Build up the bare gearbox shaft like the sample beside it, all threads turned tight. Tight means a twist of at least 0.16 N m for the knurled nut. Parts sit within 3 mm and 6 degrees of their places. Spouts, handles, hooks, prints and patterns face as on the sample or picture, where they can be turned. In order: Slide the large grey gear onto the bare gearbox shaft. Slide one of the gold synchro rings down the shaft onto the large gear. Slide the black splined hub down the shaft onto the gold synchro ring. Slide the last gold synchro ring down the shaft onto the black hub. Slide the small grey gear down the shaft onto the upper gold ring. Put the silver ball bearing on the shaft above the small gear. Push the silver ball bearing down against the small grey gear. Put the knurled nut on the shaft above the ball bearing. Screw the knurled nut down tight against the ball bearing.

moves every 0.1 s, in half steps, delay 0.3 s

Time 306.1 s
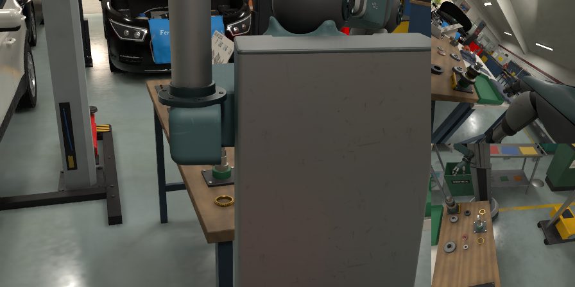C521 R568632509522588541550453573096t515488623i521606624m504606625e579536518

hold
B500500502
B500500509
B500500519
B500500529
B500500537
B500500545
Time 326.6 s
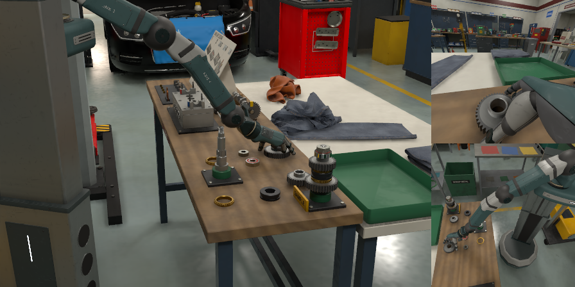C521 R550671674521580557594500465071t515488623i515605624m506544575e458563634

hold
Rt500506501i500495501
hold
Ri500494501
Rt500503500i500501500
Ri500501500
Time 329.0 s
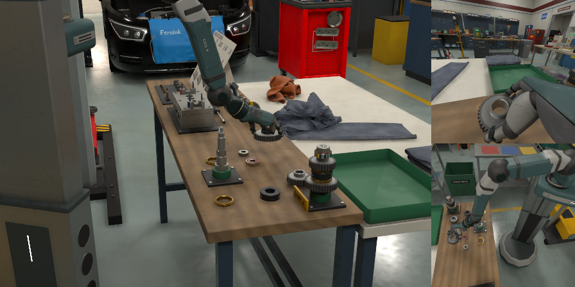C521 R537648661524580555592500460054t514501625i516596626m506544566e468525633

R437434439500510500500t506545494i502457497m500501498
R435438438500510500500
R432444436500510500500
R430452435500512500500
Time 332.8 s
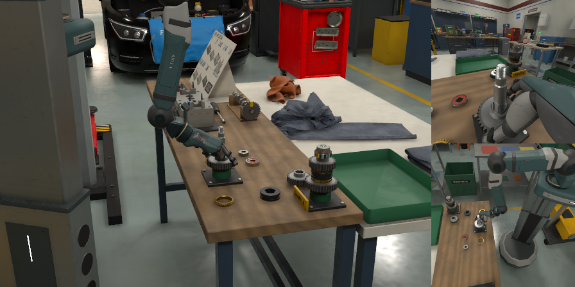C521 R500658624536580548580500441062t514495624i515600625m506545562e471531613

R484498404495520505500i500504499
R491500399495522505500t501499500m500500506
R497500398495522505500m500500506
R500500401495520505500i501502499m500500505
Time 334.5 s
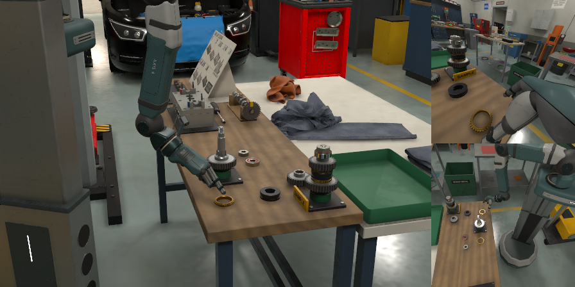C521 R495658578542586529557500418061t515494625i515597626m506544574e465528580

R523542518500494500500t500500499i500500499
R518532513500496500500t500502499i500497499
R512522510500496500500t500507501i500493501m500500499
R509518510t501524500i501476500m500500497
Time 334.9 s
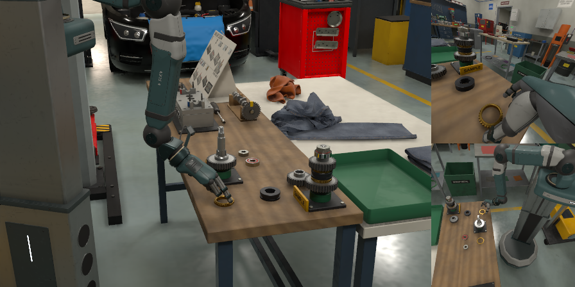C521 R500667582541586531561500421054t515500625i515594626m506544575e466535583

R505510505t500509500i500492500m500500499
Rt501517498i501484498m500500497
Rt499488499i499514499m500500501
Rt499485499i499516499
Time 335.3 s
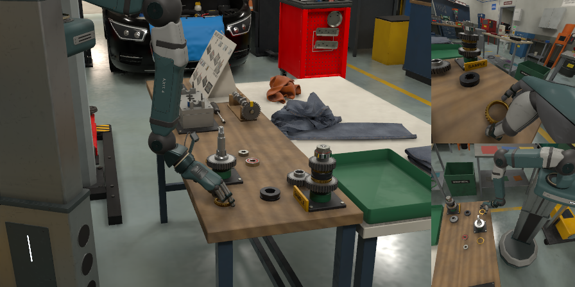C521 R502672584540586532562500422034t516513625i516579626m506544573e466541586

Rt498483499i499517499m500500502
Rt499500499i500500499
Rt500505500i500495500
Ri500494500
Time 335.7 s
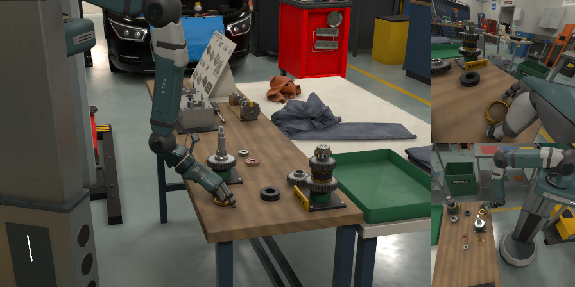C521 R502672584540586532562500422050t515503624i515592625m506544573e466541586

Rt500507500i500493500
hold
Rt500505500i500494500
Rt500505500i500494500
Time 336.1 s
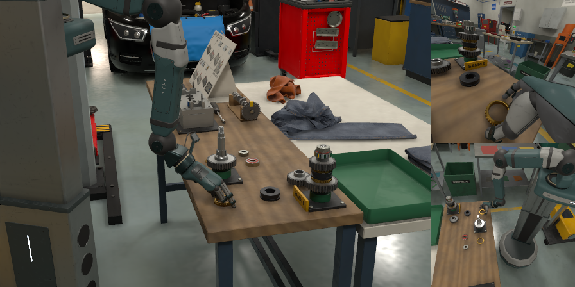C521 R502672584540586532562500422047t515505624i515589625m506544574e466541586

Rt500505500i500494500
Ri500495500
Rt500499500i500499500
Rt500503500i500496500
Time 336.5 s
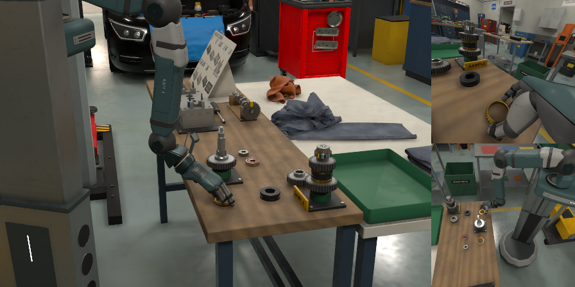C521 R502672584540586532562500422035t515512624i515580625m506544574e466541586

Rt501509500i501491500m500500497
Rt501514499i501487499
R500484502m500500497
R499462504500498500500t500515498i501486498m500500497
R500434512500496500500m500500497
R500410524500494500500m500500497
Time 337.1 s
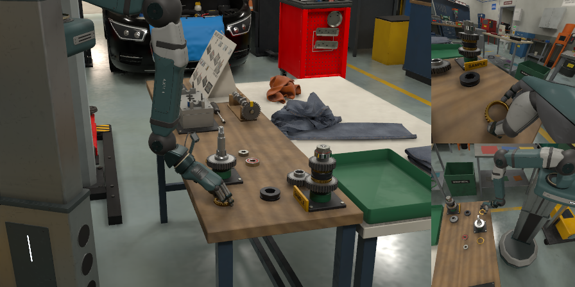C521 R502671584540586532562500422032t515513624i515578626m506544571e466540586

R502400539500492500500m500500497
R502400549500488500500
R502404559500486500500m500500497
R501408567500484500500
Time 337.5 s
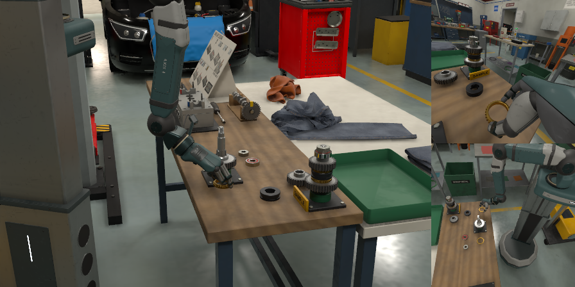C521 R502654589539586534566500424032t515514624i515578625m506544567e468522589

R500416575500482500500m500500497
R500424583502480500500
R501442591502478500500
R500462595502478500500m500501499
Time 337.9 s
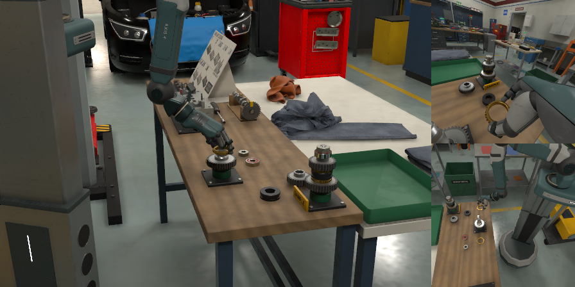C521 R502634602535586537574500432032t515514624i515578625m506544564e467503598

R498484583500480500500
R499498565500484500500
R499504540
hold
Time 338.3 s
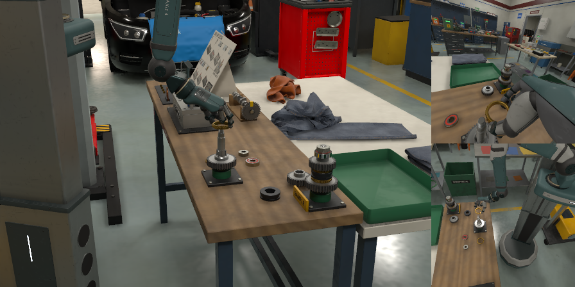C521 R501625620528586542583500444032t515514624i515578625m506545563e465494611

R499500506500498498500
hold
R500500500500500500500
hold
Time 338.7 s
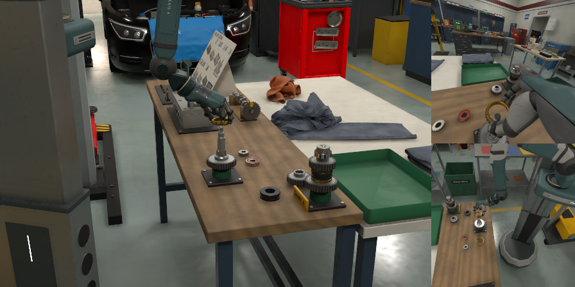C521 R501626625527586544585500448032t515514624i515578625m506545562e466494615

hold
R500512500
R502530500
R500544500
R500550500
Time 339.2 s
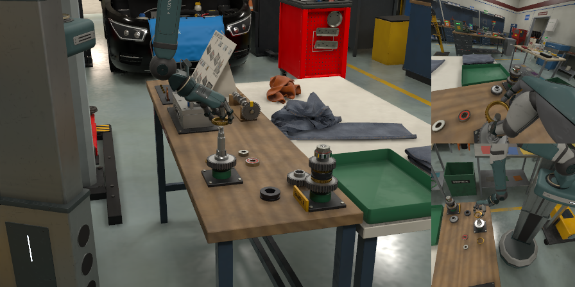C521 R501627625527586544585500448032t515514624i515578625m506545562e466495615

R500554500
R500554498
R498554498
R498552498
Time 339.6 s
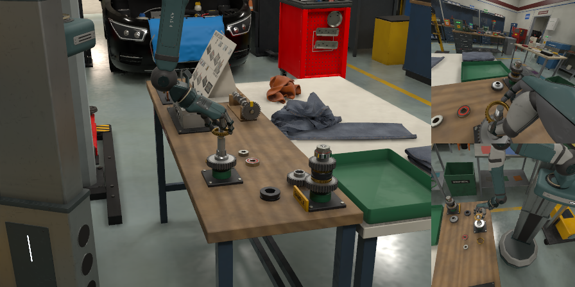C521 R502637625527586544585500448032t515514624i515578625m506545562e469506615

R500550500
R500548500
R500540500
R500528498
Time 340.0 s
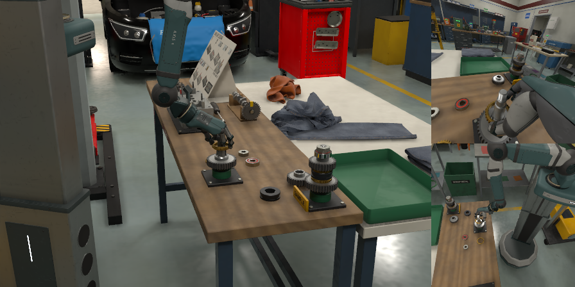C521 R502649625527586544585500448032t515514624i515578625m506545562e471518615

R498514498
Rt502514499
hold
R500502500
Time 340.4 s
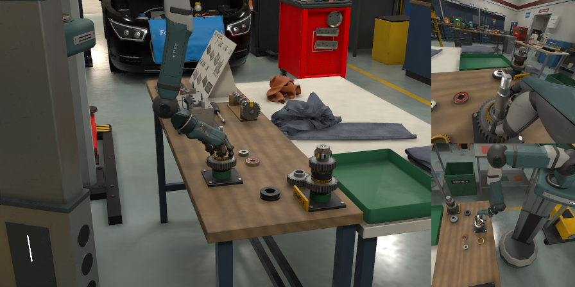C521 R502655625527586544585500448032t514514624i515578625m506545562e471524615

Rt501512498i501488498
Rt500505500i500495500
R500500500t500499500i500501500
Rt500497500i500503500
R500498500t500496500i500505500
R498490489500504500500t500489500i500512500m500499504
R496482475500508500500t500491500i500510500m500499506
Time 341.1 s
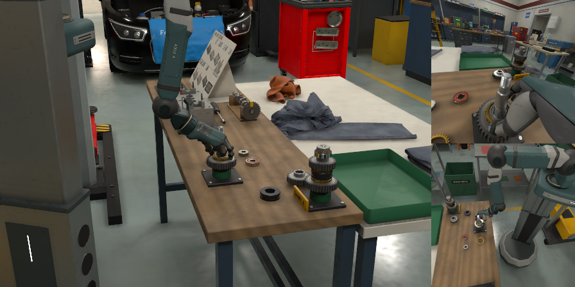C521 R501655625527586544585500448035t515512625i515580626m506545562e471524615

R502474454500512500500t500494500i500506500m500500506
R511472435502518498500t500499500m500500506
R530480420502522498500m500500506
R547494413502522498500
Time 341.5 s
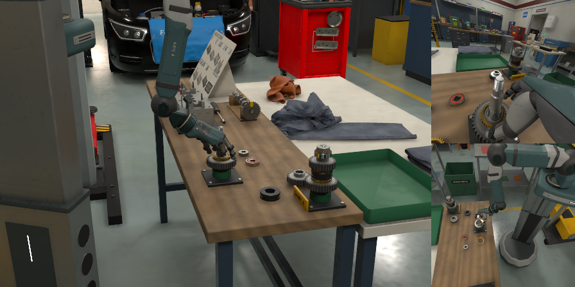C521 R501651620529586543583500444049t515503625i515591626m506544568e471521611

R561508413502520498500
R567516418502518498500m500500501
R568522422503516496500
R567526426501516496500
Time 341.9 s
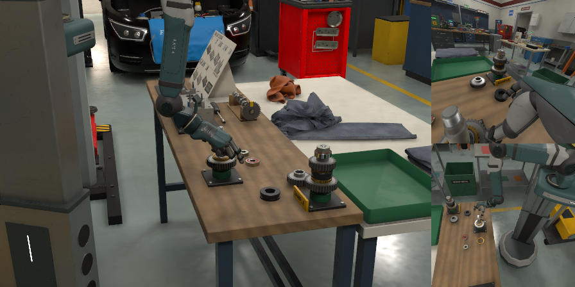C521 R511650603537584539573500432049t515503625i515591626m506544574e470519599

R555524438500512498500
R540516452500508498500
R521508471
R506504487500502500500
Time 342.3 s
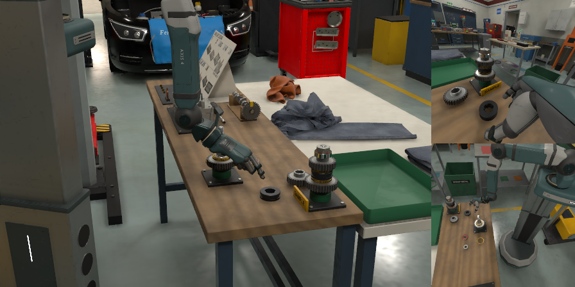C521 R525655588542583537565500424049t515503625i515591626m506544574e469526592

hold
hold
R507514507500498500500
R517532517500496500500
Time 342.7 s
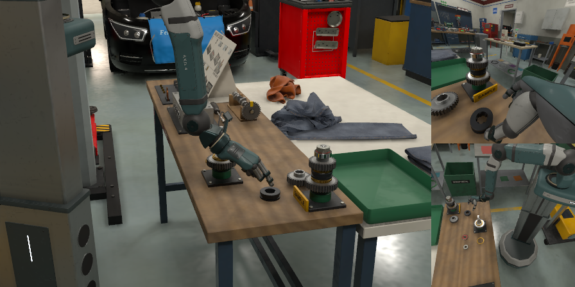C521 R528656585543583536564500423049t515503625i515591626m506544574e468528590

R524544524500494500500
R526548525500494500500
R521542522500494500500
R516532515
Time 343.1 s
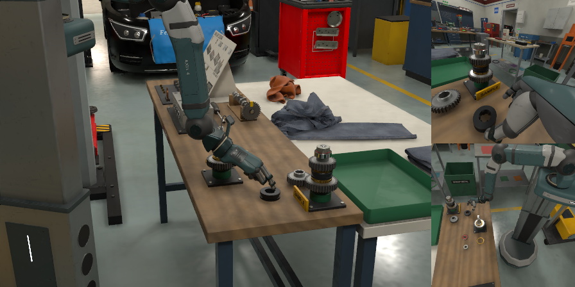C521 R531662588542583537566500424049t515503625i515591626m506544574e468534592

R512522510500498498500
R509518510500498500500
R505510507
hold
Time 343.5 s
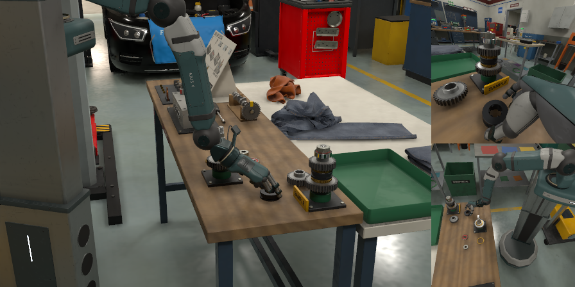C521 R534669591541583538568500426049t515503625i515591626m506544574e468541595

R500500500
hold
Rt500503500i500497500
hold
Rt500503500i500497500
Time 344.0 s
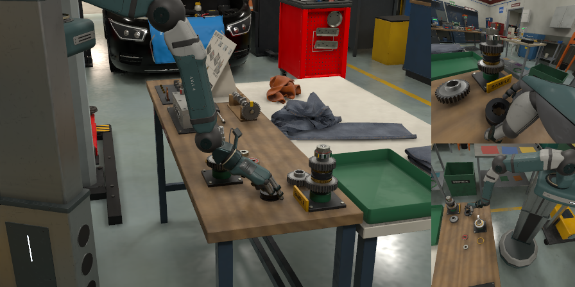C521 R535671592541583538568500427047t515504625i515589626m506544574e467544596

Rt500503500i500497500
Rt500503500i500497500
Rt500503500i500497500
Rt500503500i500496500
Rt500503500
Rt500503500i500496500
Rt500503500i500501500
Rt500503500
Rt500503500
Rt500503500
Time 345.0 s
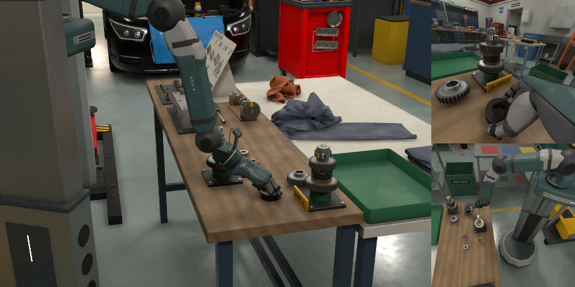C521 R535671592541583538568500427037t515512625i515584626m506544574e467544596

Rt500503500
Ri501497500
Rt501506499i501492499m500500497
R500496500t501510498i501488499
R500482500m500500497
R497460504t501513498i501488499m500500497
R488436512500498498500m500500497
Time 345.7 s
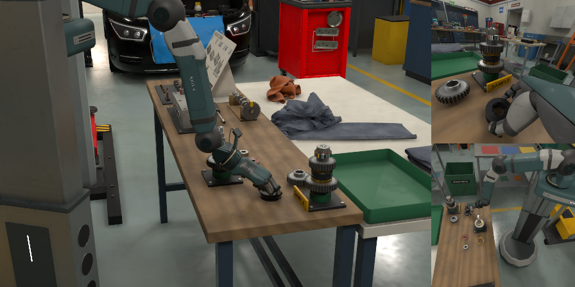C521 R535670592540583538568501427034t515514624i515582625m506544572e467544596

R480418521500496498500m500500497
R473410530500496500500m500500497
R465412537500494500500
R458414544500492500500m500500497
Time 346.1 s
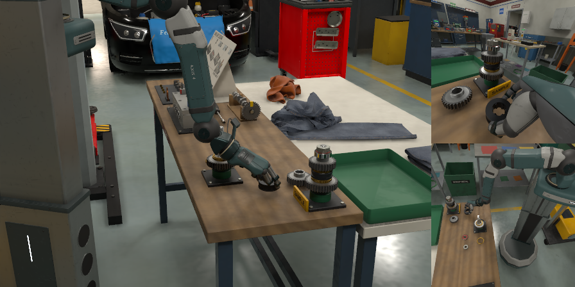C521 R533658594541583539569500428033t514515624i515582625m506544568e469531596

R456418547500492500500
R453422551502492500500t502512499m500500497
R448426554502490500500
R444432557500490500500
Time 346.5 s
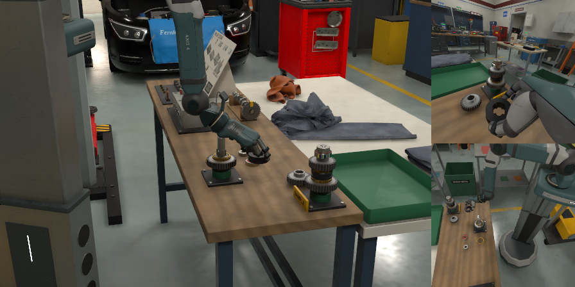C521 R525640602539583540572499431033t514515624i515582625m506544565e469512600

R439442561500488500500m500501499
R437460562500486500500
R439478563502486500500
R451494553502488500500
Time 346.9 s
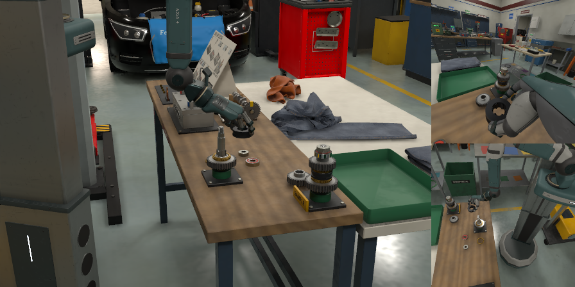C521 R513626613536583543577500436033t515515624i515582625m506544563e466497607

R465502539502492500500
R480502523500494500500
hold
hold
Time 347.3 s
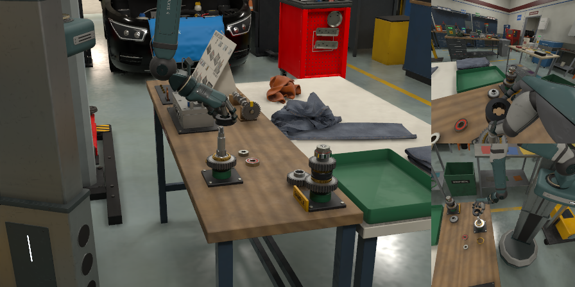C521 R502624624533582546582500443033t515515624i515582625m506545562e466495613

hold
R500500500
hold
R498506500
R498518502
R497532504500498502500
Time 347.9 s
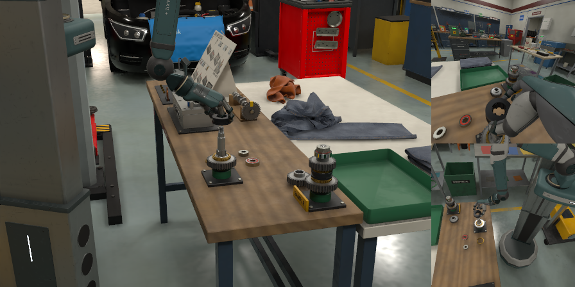C521 R501624625532583547583500444033t515515624i515582625m506545562e466495614

R498542502
R498546500
R500546500
R500544500
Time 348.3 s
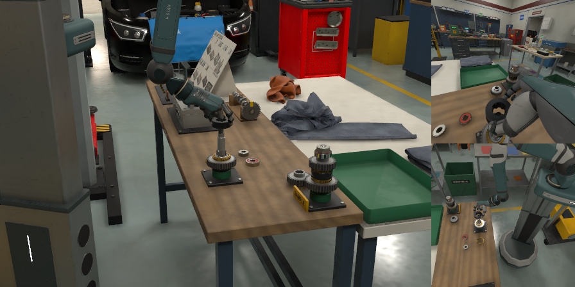C521 R501629625531583547583500445033t515515624i515582625m506545562e468501615

R498542498
R498536498
R500528500
R500516500
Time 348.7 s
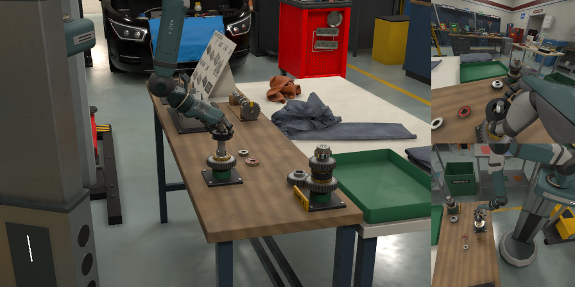C521 R501639625531583547583500445033t515515624i515582625m506545562e470511615

hold
hold
R500500500
hold
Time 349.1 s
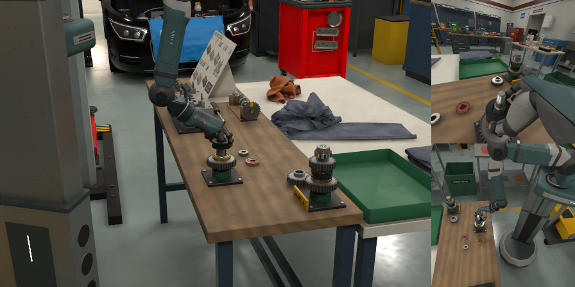C521 R501644625531583547583500445033t515515624i515582625m506545562e470515615

R500502500t502525495i502475496m500500502
R500506500t505542486i505458487
R500510500t506551478i507449479
R500510500t507551478i504449479m500500499
R502512502i500448478
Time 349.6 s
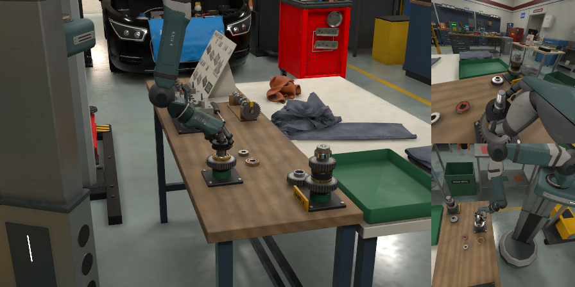C521 R501645625531583547583500445032t515516624i518582626m506545564e470516615

R502516500i504447478
R504520499
R504520499
R502520500
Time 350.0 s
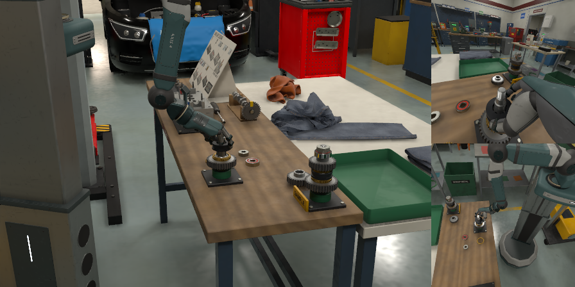C521 R500646625531583547583500445030t516519624i517584625m506545563e471517615

R502520500
R504520499
R504520499
R504520501
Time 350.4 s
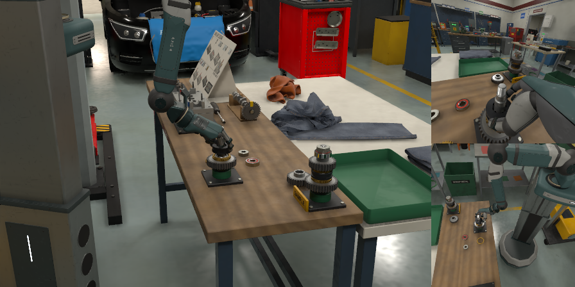C521 R500649625531583547583500445030t518519624i515584625m506545563e471520615

R504522501
R504522499
R504522499
R504522501
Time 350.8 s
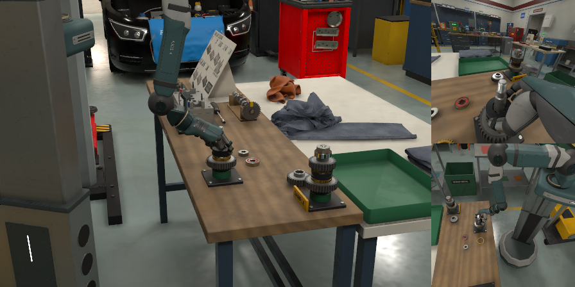C521 R500651625531583547583500445030t518519624i515583624m506545563e471522615

R506526501
R506524501
R504518501
R502500500500500500500
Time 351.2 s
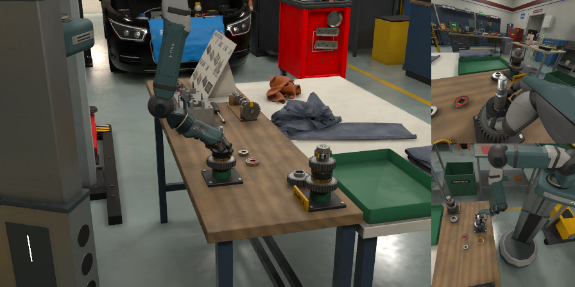C521 R500653625532583547583499445030t520519624i516583624m506545563e471524615

R504500501500500502500
hold
hold
hold
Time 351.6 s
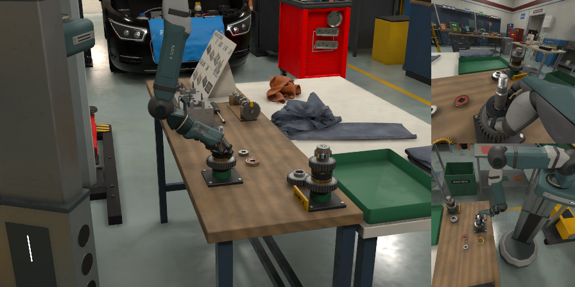C521 R500653626531583547583500445030t519519624i515583624m506545563e471524615

hold
R504502499t502541485i505455487
Rt500517497i501482499
Rt500499500i499501500
